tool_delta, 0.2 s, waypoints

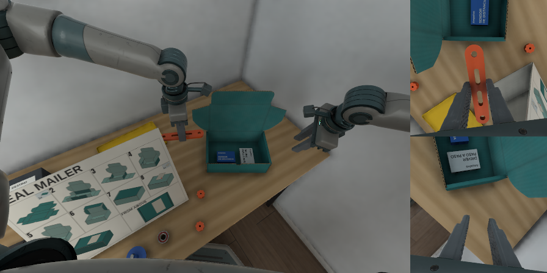R 326 538 370, -10 96 26, 35 -21 91, 35. L -81 513 394, -1 100 0, 16 1 -99, 28. Base. Head 5 53. Camera 1487, 0 80 60, 100 0 0

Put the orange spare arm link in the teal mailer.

R500500500 L576533512500500509494 B500500500 E499500
